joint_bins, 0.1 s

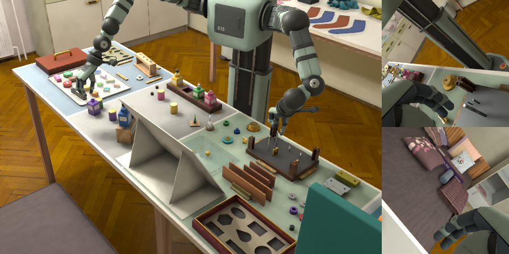R joints 121 29 18 79 22 -1 -21, 639 -342 145, 1 1 -100, 97 -24 0, 17, tips 13 27 105, 21 57 107, 5 56 106, -9 34 55. L joints 115 26 -29 71 -67 -67 -112, 413 385 125, 0 1 -100, 64 77 0, 36, tips 13 -15 104, 20 -63 105, 5 -64 105, -8 -34 55. Torso joints 743. Base. Camera 1587 824 942, -68 -48 -56, -57 82 0

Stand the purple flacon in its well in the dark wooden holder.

128 130 128 136 135 137 141 162 128 128 128 128 129 127 128 131 128 128 128 128 128 128 128 128 128 128 128 115 128 128 128 128 128 128 128 128 128 128 128 128 128 128 128 128
